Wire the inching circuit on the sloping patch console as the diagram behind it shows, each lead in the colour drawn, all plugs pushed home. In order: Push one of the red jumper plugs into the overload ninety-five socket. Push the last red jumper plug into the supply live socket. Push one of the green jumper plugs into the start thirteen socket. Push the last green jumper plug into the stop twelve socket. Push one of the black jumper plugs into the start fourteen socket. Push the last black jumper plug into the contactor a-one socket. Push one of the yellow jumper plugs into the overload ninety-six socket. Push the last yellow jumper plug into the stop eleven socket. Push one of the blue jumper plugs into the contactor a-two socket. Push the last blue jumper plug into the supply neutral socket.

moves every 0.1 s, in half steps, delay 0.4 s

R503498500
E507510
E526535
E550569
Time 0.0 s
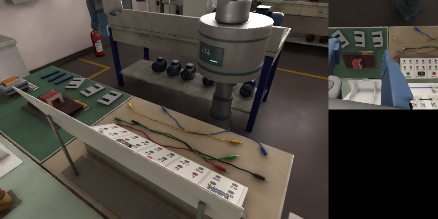C537 R431566476499600499562500422090e507445492

E571599
E582614
E578609
E561585
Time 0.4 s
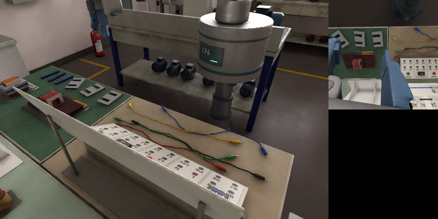C537 R431566476500600499562500422090e507445492

hold
hold
hold
hold
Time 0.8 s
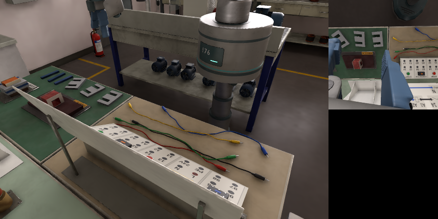C537 R431566476500600499562500422090e507445492

hold
hold
hold
R514502488495506496500
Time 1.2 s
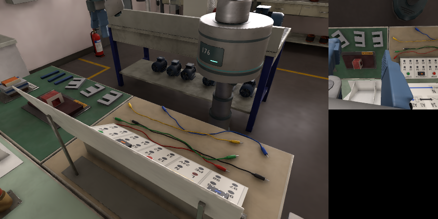C537 R431566476500600499562500422090e507445492

R528512474492514491500
R545522459488520486500
R560530447486522479500
R568534438486524475500
R572536433486524474500
R575538431487524473500
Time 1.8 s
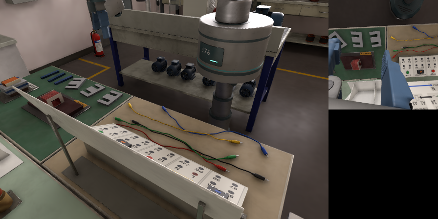C537 R435568472504600495557494418090e506446491

R577538430487524471494
R578538429489522471500
R579540427490520472486
R579540426491520470500
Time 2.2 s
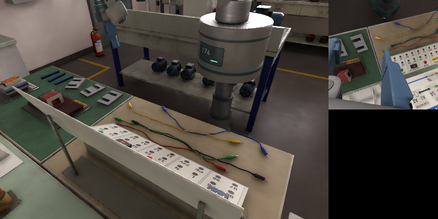C537 R447575461518597485542479412090e504449488

R579540428493520470489
R578540429495518471500
R579540427496518471488
R579540427497518470500
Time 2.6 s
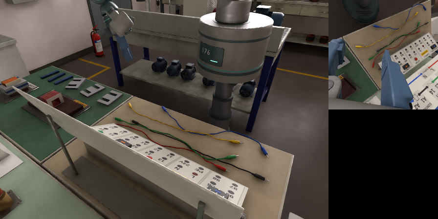C537 R462584446534590474521466408077e501454482

R577540428498518471488
R576540429498516471500
R577540429499516473489
R576540429501516474500
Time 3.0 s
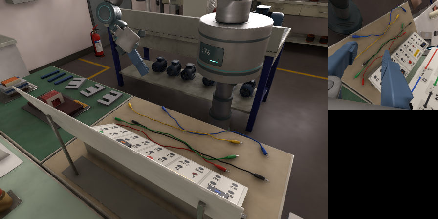C537 R478593430548580465500460408055e498463474

R575542428501514474492
R572544429502514475500
R571544428502514475494
R571542428501514477500
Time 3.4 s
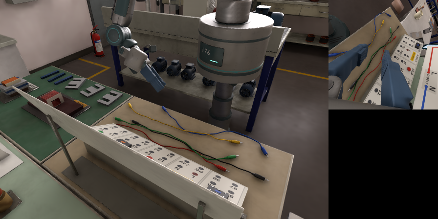C537 R494602415560569458481462410034e496474464

R570544428501514478500
R569546428503514479500
R568548428503514479500
R566548427502514481500
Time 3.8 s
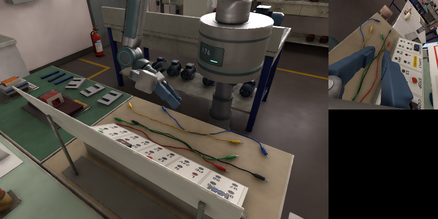C537 R511612398568556453463470412020e497490449

R563550426500514480500
R558552426500516482500
R550556429498516483500
R533548441497514489500
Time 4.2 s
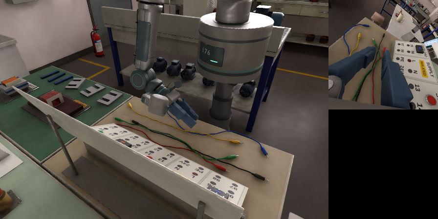C537 R524621384571547448452478415020e501501440

R517538458496510492500
R504522474497508497500
R497514489497504500500
R497504497
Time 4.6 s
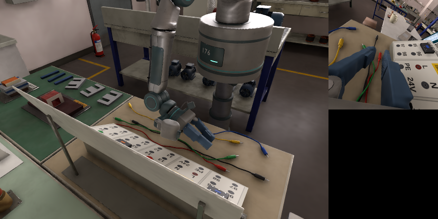C537 R536632368572538441442486420020e509518430

hold
hold
hold
hold
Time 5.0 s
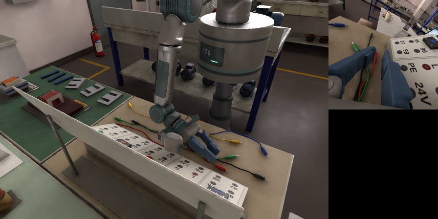C537 R538639361570534437437487423020e513527428

hold
hold
R501494504
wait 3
R514500498
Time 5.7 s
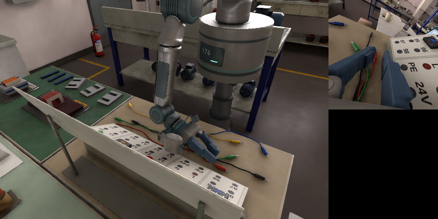C537 R538639362570534437437487423020e513528428

R526506493
R532516491500502500500
R529524491
R517524495
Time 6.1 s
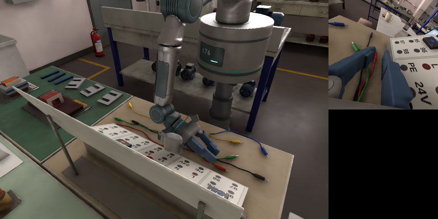C537 R538639362570534437437487423020e513527428

R508520501
R501512501499502501500
R501508502
R501506501
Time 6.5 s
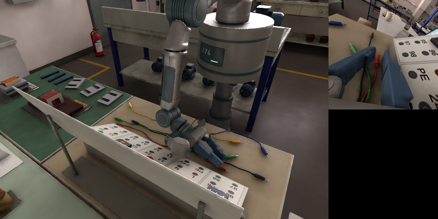C537 R544643359569534436437487424020e516530425

R500506503
R501506502
R501506502
hold
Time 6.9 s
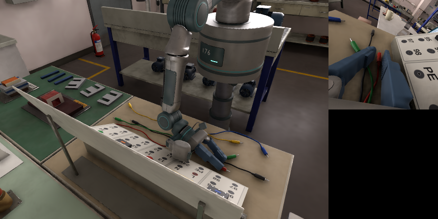C537 R544646359569534436436486424020e517534425

R501506502498500501500
hold
hold
R501506502498500504480
hold
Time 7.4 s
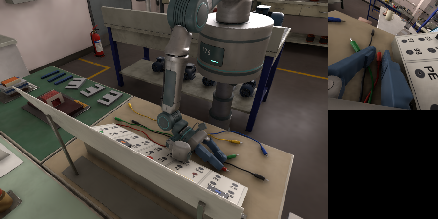C537 R544646359569534436436487424019e517534425

hold
hold
hold
hold
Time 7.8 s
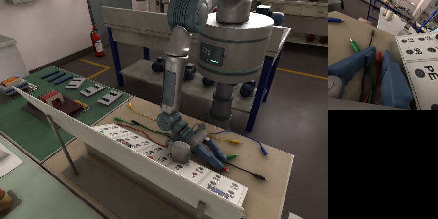C537 R544646359569533436436487424019e517535425

R498496501
R501484504501500502500
R511466519506500498500
R522446536513500496500
R533434555521500501500
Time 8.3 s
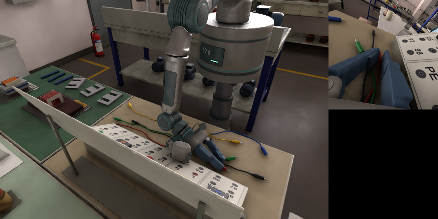C537 R545646359569534436436487424010e517535425

R535430568529498508500
R526434570533498514500
R514442566533496521500
R502446562531496527500
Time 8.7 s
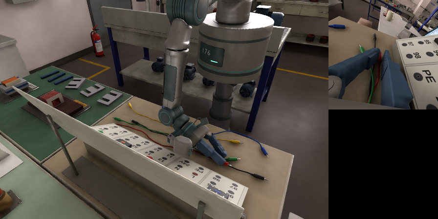C537 R547639364568537437435492424010e517520424

R498448559527494529500
R499450558524494532500
R504454555522492534500
R511456553521488534500
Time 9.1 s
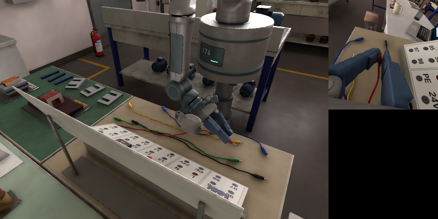C537 R552628376564555447436501424010e519499424

R518460552520486535500
R528464549518484534500
R535466544515480533500
R538470538513478532500
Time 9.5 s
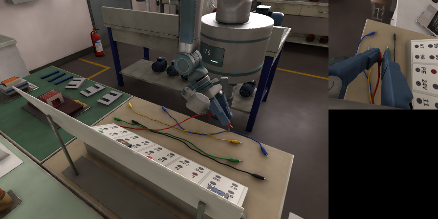C537 R552617389549579462439500421010e531470429

R540474530510478534500
R538478519507478532500
R534480509506476533500
R528484494502478533500
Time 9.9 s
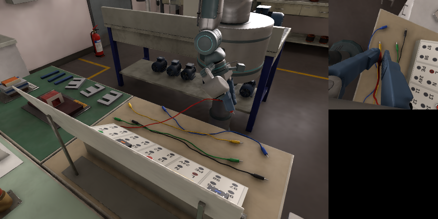C537 R557611397533591476448496415010e543459431

R522488478498480534500
R512492460494484533500
R501494442491488531500
R490498423487492531500
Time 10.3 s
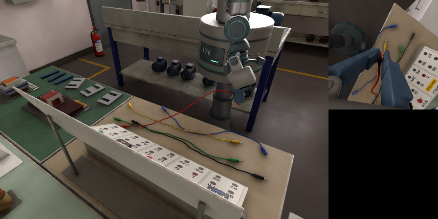C537 R566605401511598486467490406010e564449432

R480500400485494533500
R471502389484498530500
R467504387483502528500
R464506389483504526500
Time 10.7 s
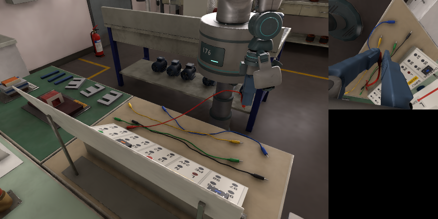C537 R568604393492598483479482404010e574450430

R462510390483506526500
R459514392481508524500
R460518392481508525500
R459528397481508525500
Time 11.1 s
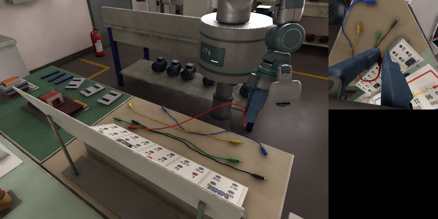C537 R562605370472592473486468406010e579458424

R458542405482508527500
R462548428484508523500
R472546453489506515500
R482534475492502508500
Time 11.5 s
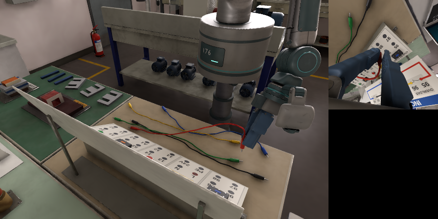C537 R554609347455582465488455411010e581472415

R489522490
R496510499
hold
hold
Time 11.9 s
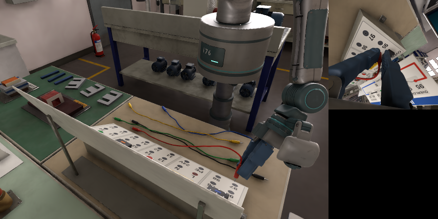C537 R547618330441570461490445417010e582493407

R499498504
hold
hold
hold
